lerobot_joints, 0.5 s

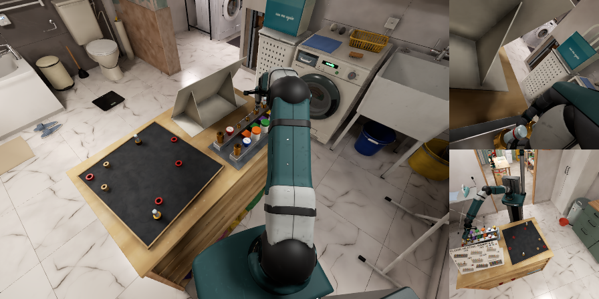R joints 23 55 69 19 0, 739 -265 106, 0 0 -100, 92 -38 0, 10, tips 16 29 123, 18 63 125, 6 45 69. Torso joints 713. Base. Head -18 52. Camera 12 149 778, 59 -19 -79, -31 -95 0
{"j1.pos": 22.5, "j2.pos": 55.1, "j3.pos": 68.6, "j4.pos": 19.4, "j5.pos": 0.0, "grip.pos": 10, "thumb_x.pos": 15.8, "thumb_y.pos": 29.1, "thumb_z.pos": 123.5, "index_x.pos": 17.7, "index_y.pos": 62.6, "index_z.pos": 124.8, "middle_x.pos": 6.5, "middle_y.pos": 44.9, "middle_z.pos": 69.4, "t1.pos": 712.7, "forward.pos": 0.0, "left.pos": 0.0, "turn_left.pos": 0.0, "pan.pos": -18.2, "tilt.pos": 51.8}

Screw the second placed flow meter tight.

{"j1.pos": 22.5, "j2.pos": 55.1, "j3.pos": 68.6, "j4.pos": 19.3, "j5.pos": 0.0, "grip.pos": 0, "thumb_x.pos": 13.5, "thumb_y.pos": 46.5, "thumb_z.pos": 121.2, "index_x.pos": 22.5, "index_y.pos": 44.3, "index_z.pos": 121.1, "middle_x.pos": 6.5, "middle_y.pos": 44.8, "middle_z.pos": 69.0, "t1.pos": 712.8, "forward.pos": 0.0, "left.pos": 0.0, "turn_left.pos": 0.0, "pan.pos": -18.1, "tilt.pos": 51.8}
